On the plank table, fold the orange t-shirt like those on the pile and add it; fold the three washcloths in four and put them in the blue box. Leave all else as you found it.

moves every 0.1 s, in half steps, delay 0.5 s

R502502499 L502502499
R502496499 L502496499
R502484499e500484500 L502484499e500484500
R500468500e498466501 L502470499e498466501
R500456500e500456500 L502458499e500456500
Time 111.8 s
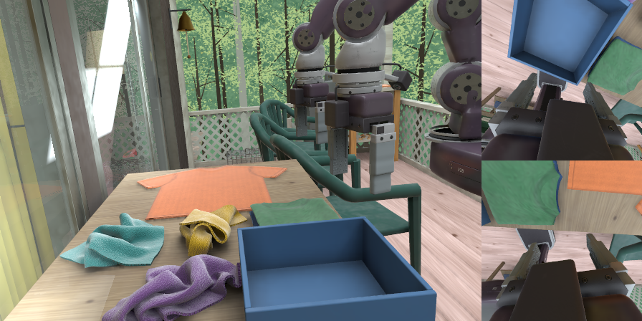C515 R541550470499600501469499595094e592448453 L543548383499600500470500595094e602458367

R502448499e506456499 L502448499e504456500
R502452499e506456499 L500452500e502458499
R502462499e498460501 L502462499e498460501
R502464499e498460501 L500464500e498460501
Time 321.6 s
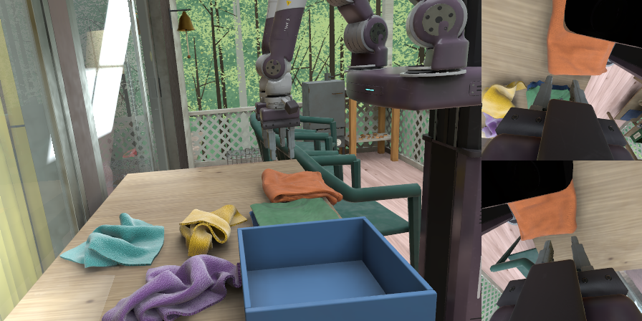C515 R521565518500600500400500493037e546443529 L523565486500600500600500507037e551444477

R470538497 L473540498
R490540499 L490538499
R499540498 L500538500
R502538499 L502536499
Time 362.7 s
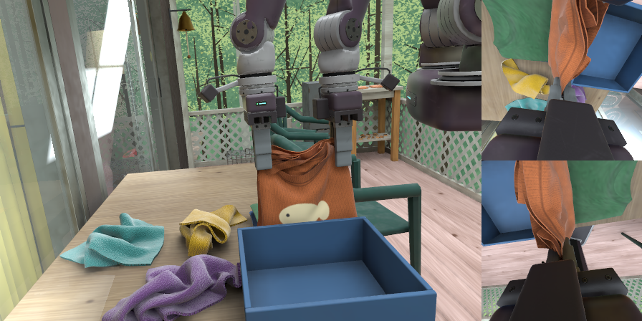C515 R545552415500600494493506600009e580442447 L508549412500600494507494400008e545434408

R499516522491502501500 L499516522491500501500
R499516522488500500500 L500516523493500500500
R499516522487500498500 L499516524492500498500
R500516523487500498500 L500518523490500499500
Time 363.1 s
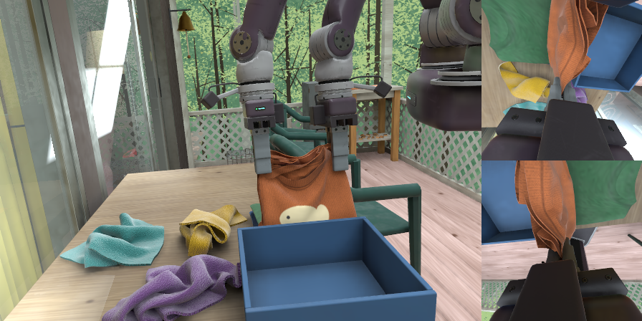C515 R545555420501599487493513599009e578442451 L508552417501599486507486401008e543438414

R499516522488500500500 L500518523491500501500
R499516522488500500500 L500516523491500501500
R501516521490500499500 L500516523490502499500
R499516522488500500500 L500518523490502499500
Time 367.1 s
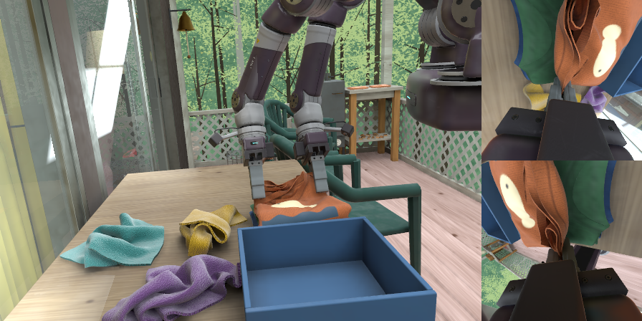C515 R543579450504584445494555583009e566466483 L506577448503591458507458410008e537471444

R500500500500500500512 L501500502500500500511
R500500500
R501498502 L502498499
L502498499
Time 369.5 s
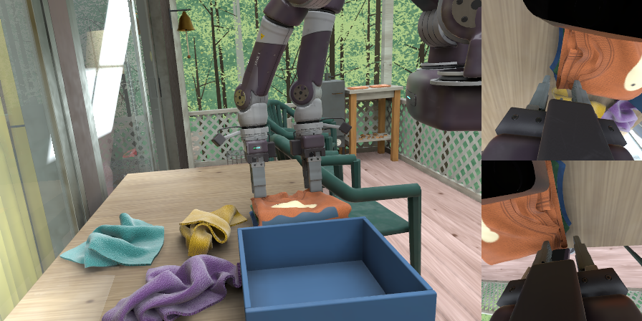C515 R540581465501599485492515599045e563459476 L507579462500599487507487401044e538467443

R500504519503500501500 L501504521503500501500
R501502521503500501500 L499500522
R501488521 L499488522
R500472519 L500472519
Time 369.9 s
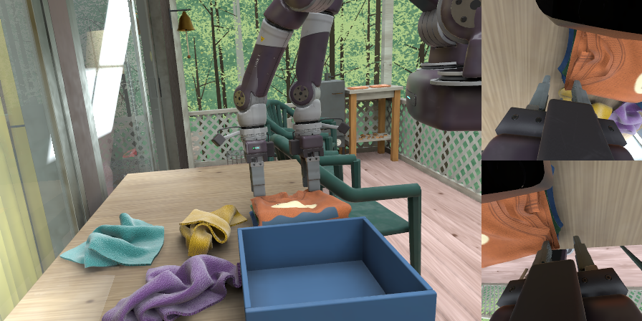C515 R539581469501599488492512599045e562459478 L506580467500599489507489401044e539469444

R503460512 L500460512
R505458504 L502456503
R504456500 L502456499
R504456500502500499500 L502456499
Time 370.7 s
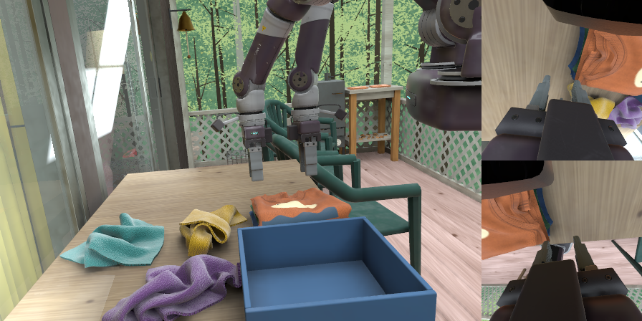C515 R539572476500599489492511599045e565452483 L506571473500600491507491401044e541466446

hold
hold
R504502472503500501497 L505504471502498499500
R505504443503498501500 L509504443503496498497
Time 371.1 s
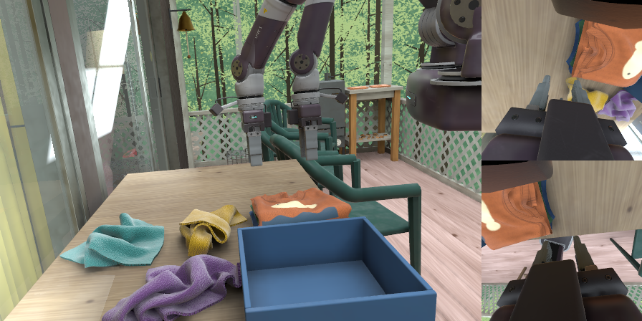C515 R540563476500599490492510599045e569443483 L506562473500600491507491401044e543458445

R505504429504498500500 L511504430503496498500
R506504430504498500500 L511504430502496496500
R506504433503498501500 L509504431502496496500
R503506432503498501496 L510504433501496497497
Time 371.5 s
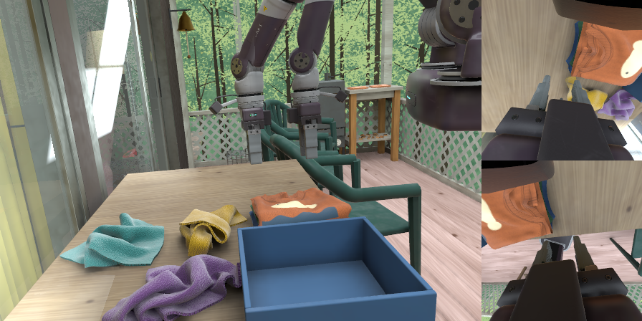C515 R540563475501600490492510599045e569443483 L506562473500600491507491401044e543458444

R503504432506498501500 L510504433501496497500
R506504433 L510504433502496496500
R506504433503498501500 L510506433502496496500
R505504431503496501497 L510506433501496497496
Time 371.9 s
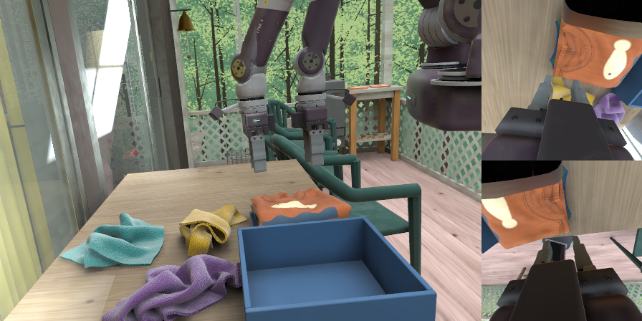C515 R541564460501600494491506599042e570443472 L508563458503600494511494401041e541453437

R505504431503496501500 L510504433501496497500
R505506436503498501500 L511506434501496497500
R505516447501498502500 L510516447501496497500
R504528460500496500500 L506526461499494498500
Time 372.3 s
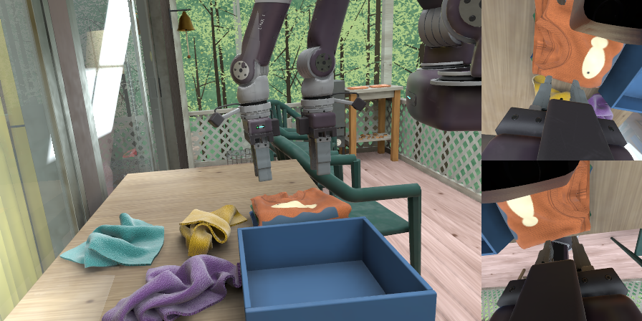C515 R541564445500600497490503599038e571445461 L509564443505600496513496401038e540449428

R503532467499494498500 L506532468499494498500
R503530470 L505530471499494498500
R504518479498498501500 L505518481
hold
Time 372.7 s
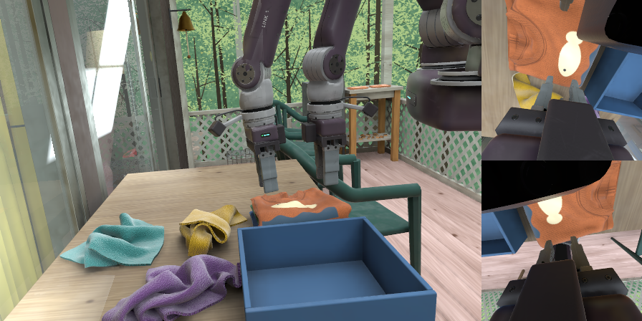C515 R542565431500600500487500599035e573448451 L511565428508600498516497401034e538447419

L503502501
hold
R501502502
hold
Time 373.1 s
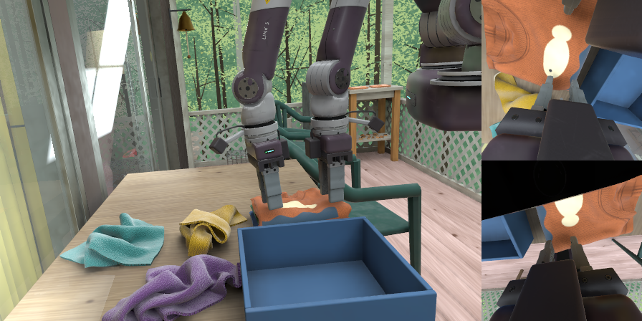C515 R543572424501600500484500599035e572454446 L512571421509600498521496402034e535451415

R501504502 L501502502
R501508502 L501508502
R501512502 L500512500
R502514499 L502512499
R502512499 L503510501
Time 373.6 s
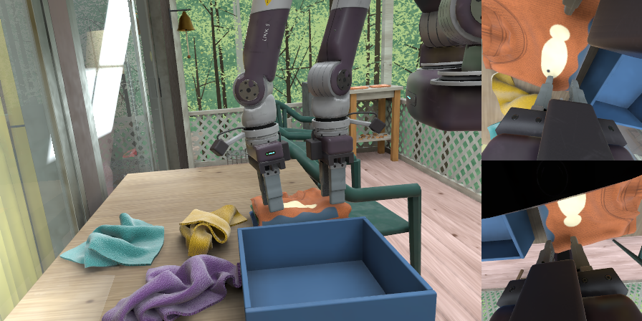C515 R543572423500600500484500599035e572455445 L512571421509600498521496402034e534451414

R503512501 L503512501498498501500
R501512502 L503512501
R501512502 L503512501
R501512502 L500512500
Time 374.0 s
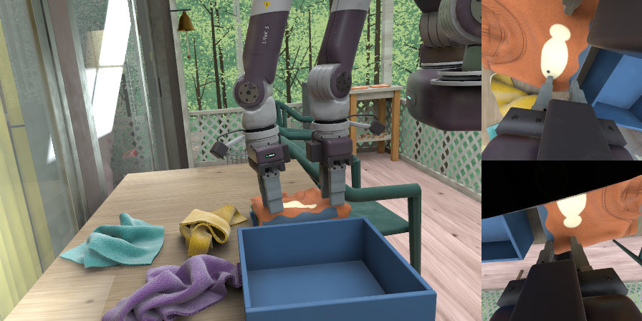C515 R543573423500600500484500599035e572456445 L512573421509600498521496402034e534453415

R501514502 L500512500
R500514500 L500512500
R502512499 L503512501
R503512501 L503512501
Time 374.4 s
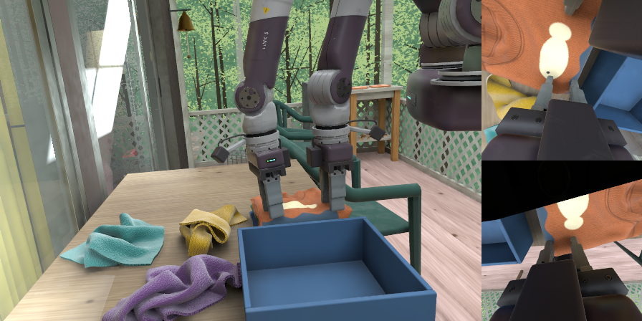C515 R543576423500600500484500599035e571458444 L512575421509600497521495402034e533454415

R501514502501498502500 L501512502
R501514502 L500512500
R503512501 L502512499
R503514501 L502514499
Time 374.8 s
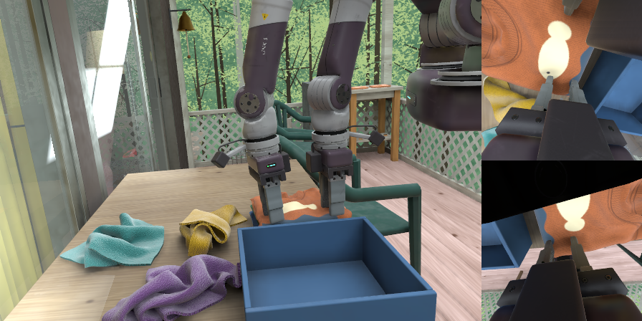C515 R542578423500600500484500599035e570460444 L512578421509600497521495402034e532456415

R500498500 L501498502
hold
hold
hold
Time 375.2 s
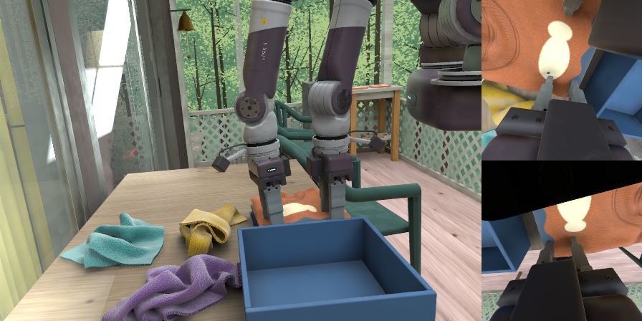C515 R543581423500600500483500599035e570462443 L512580421509600497521495402034e531458416

hold
hold
R502488503 L503488501
R503472505497502499500 L501472502
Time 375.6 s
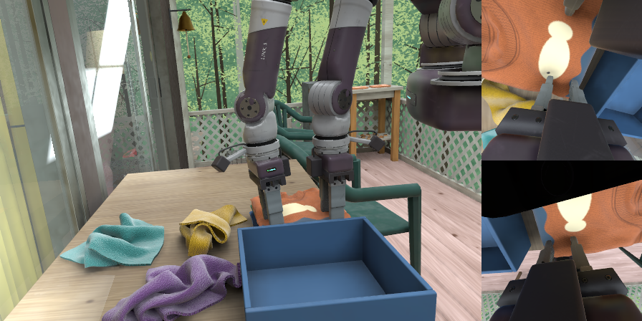C515 R542580423500600500483500599035e570462443 L512579421509600497521495402034e531458416

R503466505 L502466503
R502464508 L501466506
R501460521501492497500 L499462510499494498500
R499456536501484497500 L497458518497486499500
R498454543501482497500 L496456521498482501500
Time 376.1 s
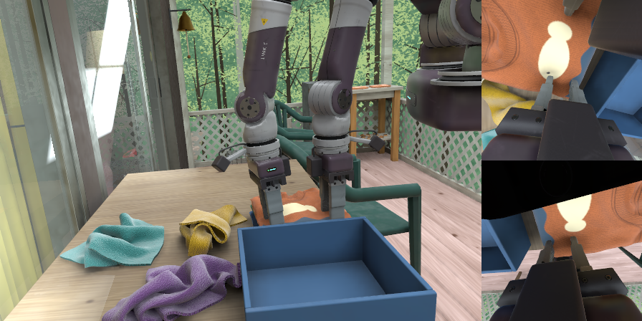C515 R542579423500600500483500599035e570461444 L512578421509600497521495402034e532457415

R500454545500482496500 L496456521498482501500
R500454542500482496500 L498456520497480499500
R500458545501480497500 L499458522497480499500
R496470561499476498500 L500468523498478501500
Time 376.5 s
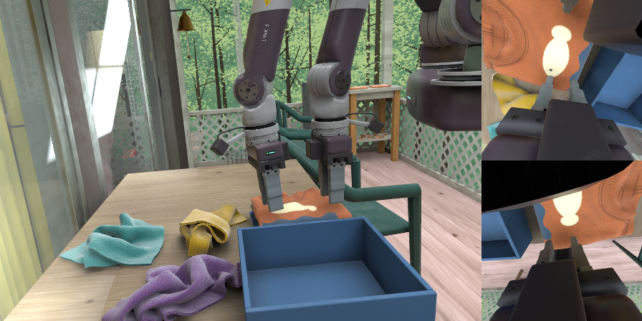C515 R543571426500600499482501598035e572454447 L512570422509600497523495403034e535451415

R493480580498472497500 L501480525497474499500
R492486590498470497500 L501486525497472499500
R492486590497468499500 L501486525497472499500
R492486587497468499500 L501484525497470502500
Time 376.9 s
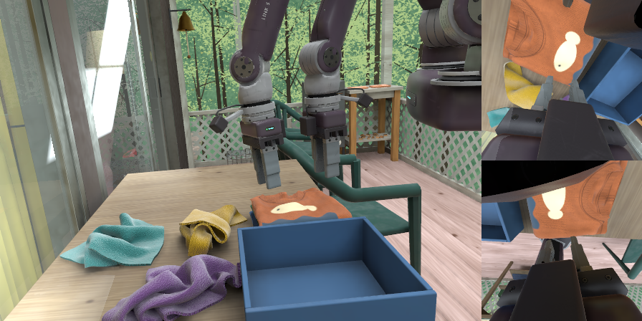C515 R542560435503600499469502595035e574445455 L511560427509600497537494407034e539444417

R493486589499468498500 L503486524497470502500
R491486588499468498500 L503486524497472499500
R491486588497470499500 L503486524497472499500
R489486589497470499500 L503486524497470502500
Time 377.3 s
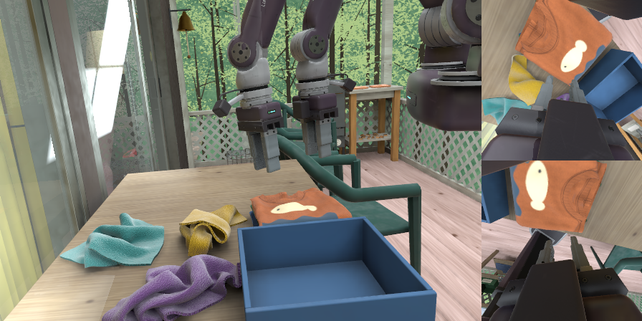C515 R540555451505600498450504587035e574439466 L511555432509600497554492416034e542441419

R491486588497468499500 L501484525497470502500
R491486588499468498500 L501484525497472499500
R491486588499470498500 L503486524497472499500
R489486589497468499500 L503486524497472499500
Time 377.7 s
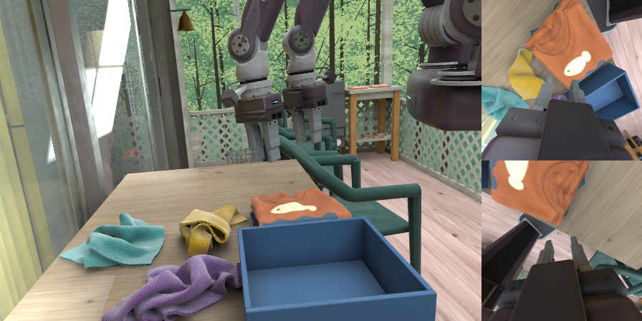C515 R538551470506600496431507572035e573436478 L511551437509600496571491430034e544439421

R492488582497470499500 L502486522498474501500
R495494553500482500500 L501492513498484501500
hold
hold
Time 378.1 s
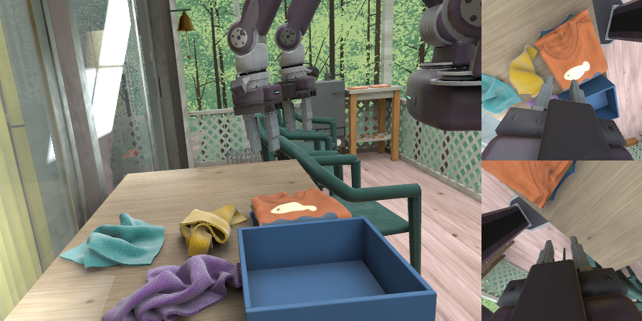C515 R536548490508600495416509554035e574435489 L511547443509599496585490448034e545438423

R502500499
hold
hold
L504500500
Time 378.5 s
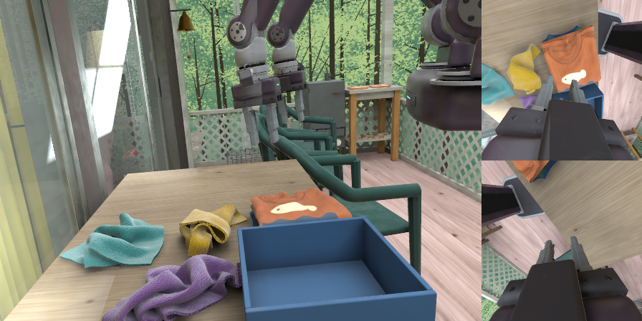C515 R534545506510599494407511536035e574436498 L512544447510599496593490464034e547437425

hold
R502502499
hold
hold
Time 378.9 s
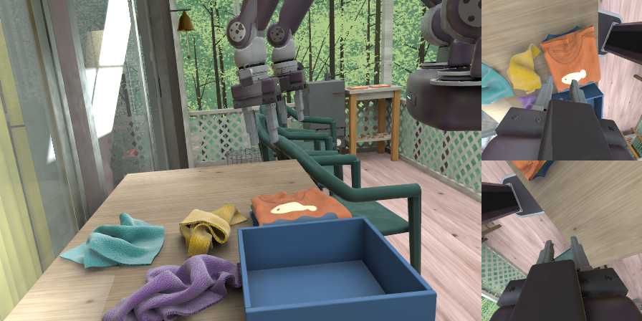C515 R534545506510599495407511536035e574436498 L511545447510599496593489464034e547437425

hold
B502500504
B509501515
B519503530
B528505545
B535506557
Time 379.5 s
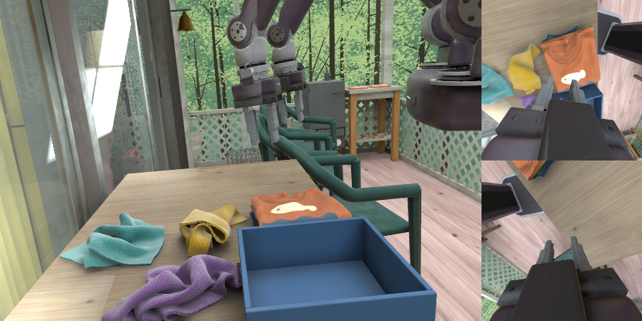C515 R534545506510599495407511536035e574436498 L512544447510599496593489464034e547437425

B539507565
B541507569
B541507569
B539507565
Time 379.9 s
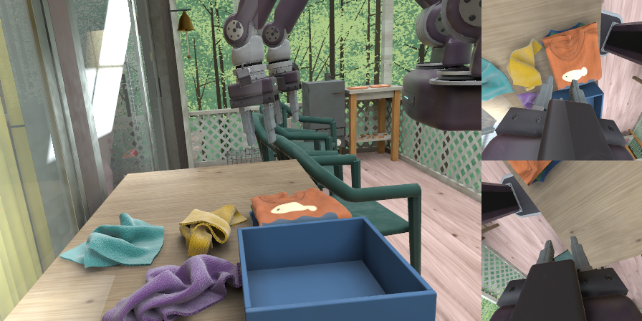C515 R528545503509599496406510532035e567436497 L508544443510599496594490468034e543437423

B535506557
B528505544
B518503530
B509501515
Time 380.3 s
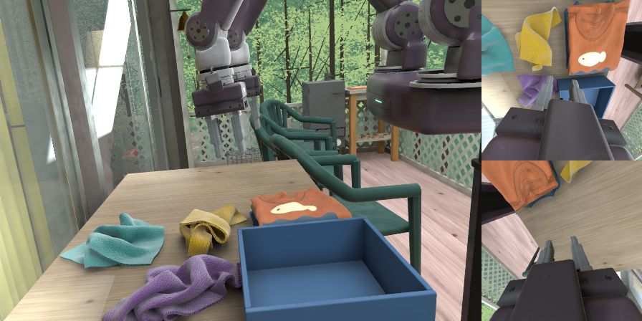C515 R500545486510599498401511514035e540436487 L492544424510599498598489486034e531437410

hold
hold
hold
R499502498
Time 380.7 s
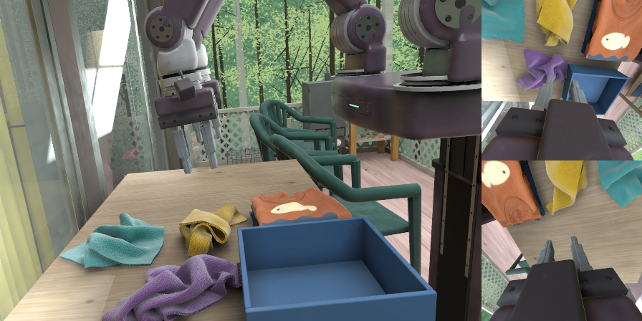C515 R478545466511599500401511497035e518436474 L480545403511599500599489503034e522437397

hold
hold
hold
B502498500
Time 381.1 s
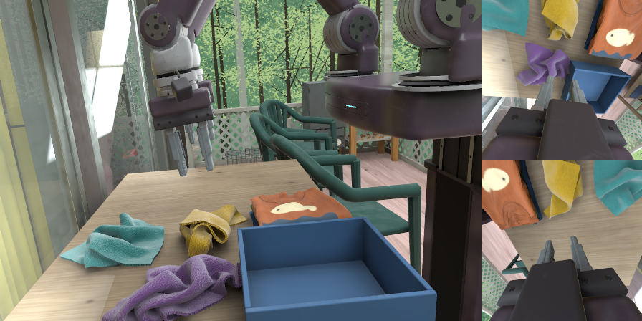C515 R475545463511599500401511494035e514436472 L480544400510599501599490506034e521437395

B510491501
B522481502
B531472503
B535469504
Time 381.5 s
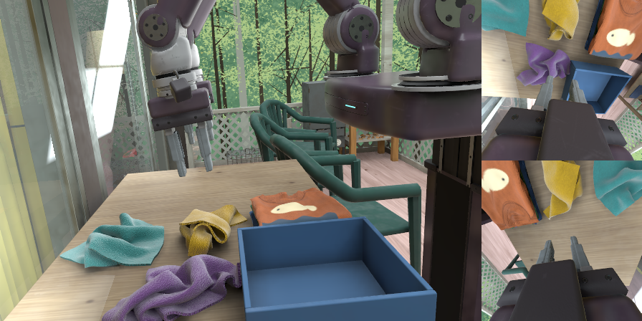C515 R475545463511599500401511494035e514436472 L479544400511599501599489506034e520437395

B532471504
B523479503
B511490501
hold
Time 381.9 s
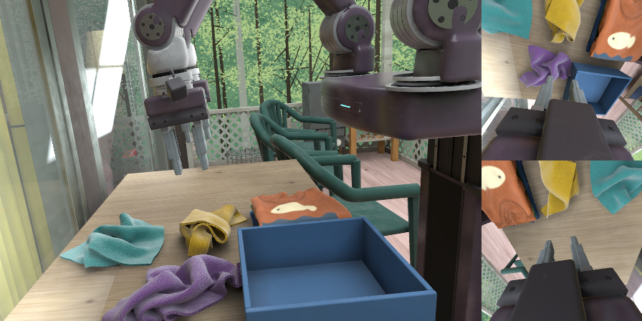C515 R471544465510600500401510494035e509436476 L476544403510599501599490506034e516437398

hold
hold
hold
hold
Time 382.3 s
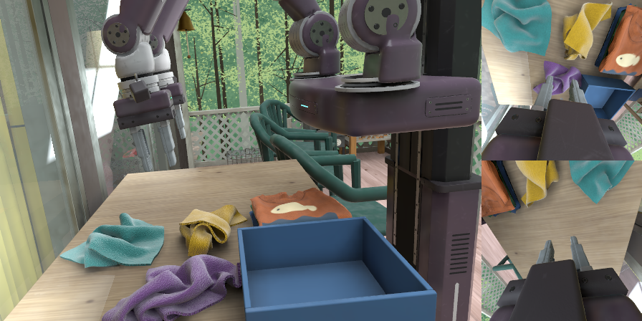C515 R455546477511599500401511493035e495436486 L460545414511599500599489507034e502437409

hold
hold
R488510491499486503500 L496512500499502503500
R473522484497474507500 L487522501500506507500
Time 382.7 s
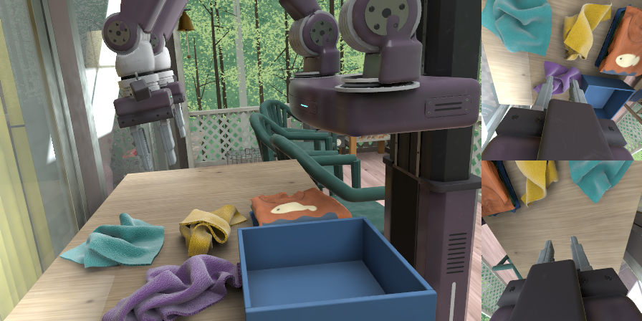C515 R456545476510599500401510493035e495436486 L461544413510599501599490507034e502437409

R466528479497470507500 L482528502501508509500
R466526479495468508500 L485526502501508509500
R469524479495468508500 L485526502500506507500
R470524481496468509500 L485526502500506507500
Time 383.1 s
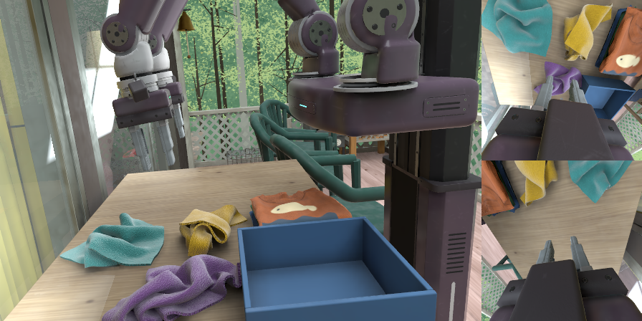C515 R456545476511599500401511493035e495436486 L461544414511599501599489507034e502437409

R467524480496468509500 L485526502501506509500
R467524478495470508500 L485526502501508509500
R467524478495470508500 L485524502500508507500
R467524480496468509500 L485526502500506507500
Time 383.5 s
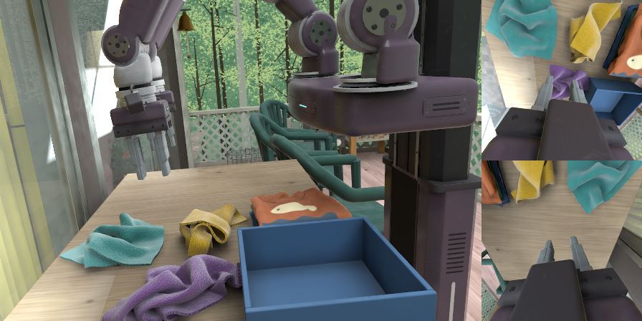C515 R449550472507600500404506471035e490441484 L457550414505600500600495502034e499440409

R470524481496468509500 L485526502501506509500
R469526479495470508500 L485526502501506509500
R469526479495470508500 L484524501501506509500
R470528481497472507500 L487528501500506507500
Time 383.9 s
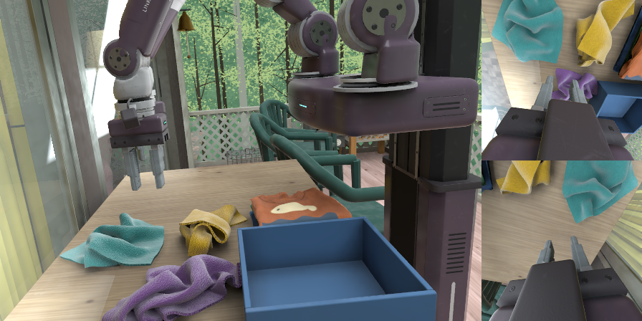C515 R441555468502600498414500449035e486447481 L453555415500600500600500497034e497444410

R481542488499482506500 L494544501500504504500
R495560496 L498560501
R503570501 L502568499
R503564501498500501500 L502564499
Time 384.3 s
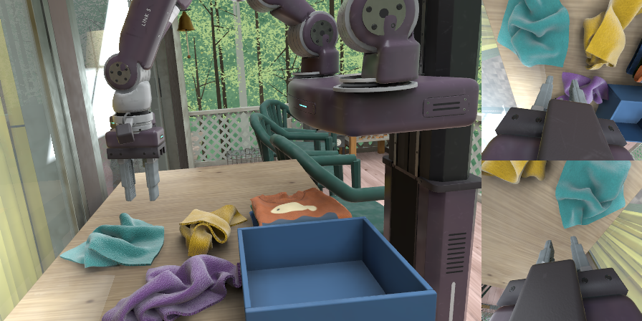C515 R434561463497600495429495430035e483454480 L449561415495600501600505492034e494448410

R501538502 L503540501
R503514501
hold
R503500501
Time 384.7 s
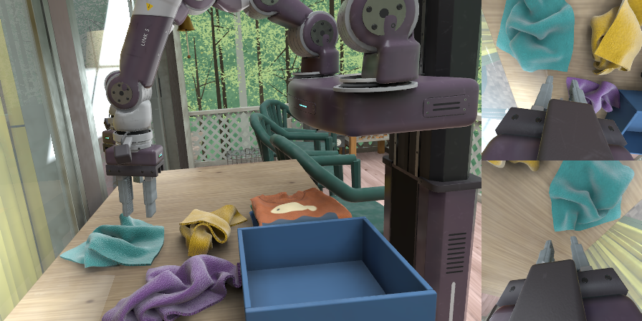C515 R430570461495600494439492421035e479463478 L447570415492600501599508489034e491455411

R501502502 L502504499
R504514502500506500500 L503514501500502500500
R507526503501512502500 L503524501
R508532505501514502500 L503528501498502501500
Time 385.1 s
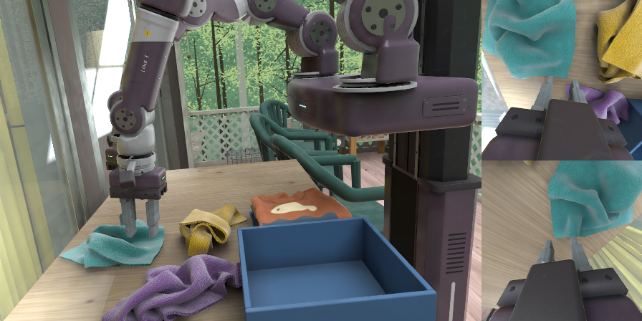C515 R429579461495600493439492421035e477469478 L447579415492600501599508489034e488462411

R509532504500512500500 L503528501
R507526503 L504522502
R503518501 L503516501
R502516499 L503516501
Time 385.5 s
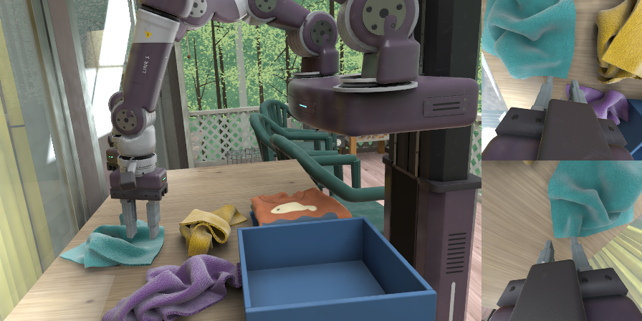C515 R430580461495600493438491422035e477470478 L447580415492600501599509489034e487463411

R500514500 L502516499
R501514502 L502514499
R503514501 L502514499
R502514499 L503514501
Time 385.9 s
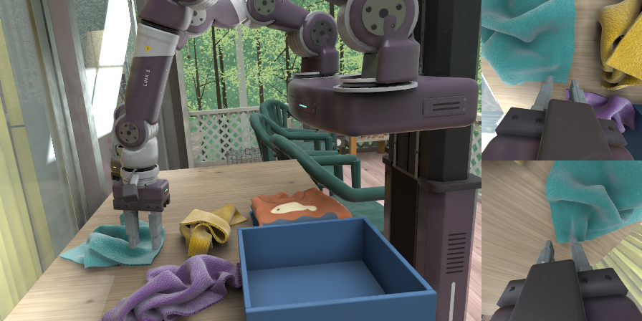C515 R431586462494600494432491427035e476474477 L447586415491600501599509488034e486468411

R502514499 L503514501
hold
R501504502 L500504500
hold
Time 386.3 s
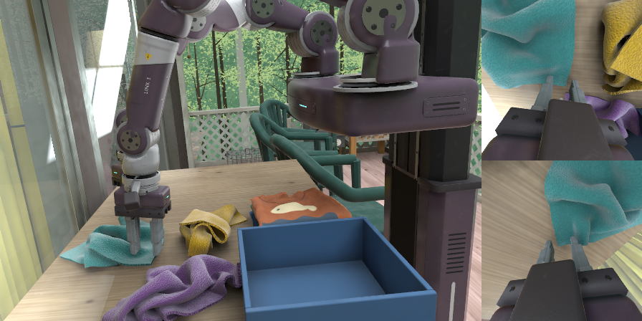C515 R431589462494600494432491427035e476477477 L448589415491600501599509488034e485471411

hold
R502500499
hold
R502502499 L503502501
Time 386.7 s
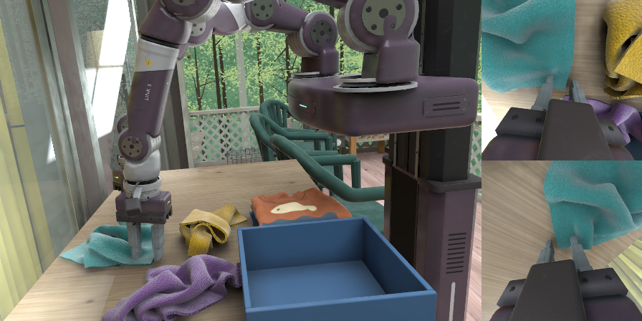C515 R431592462494600494432491427035e475479477 L448591415491600501599509488034e485473412

R502504499 L503504501
R500506500 L500506500
R501506502 L500506500
R503506501500502500500
R503506501 L503506501
R502506499
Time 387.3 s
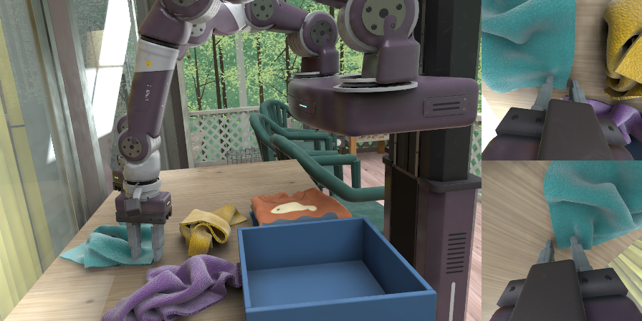C515 R431592462494600494432491427035e475480477 L448592415491600501599509488034e485473412

R502506499500500500496 L500506500500500500496
R499504498 L500506500
R499504498500500500492 L498506501500500500495
R499504498
